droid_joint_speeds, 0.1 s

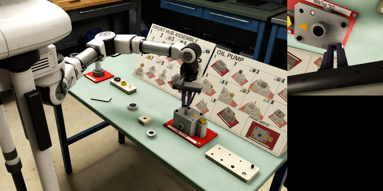R joints -23 95 86 99 84 93 78, 705 -232 92, -1 0 -100, -44 90 0, 9. Torso joints 632. Base. Camera -131 -783 717, 62 59 -51, 69 -72 1

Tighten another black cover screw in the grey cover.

[0.02, -0.10, -0.11, -0.02, 0.09, 0.15, 2.07, 1.00, -0.009, 0.000, 0.000, 0.00]
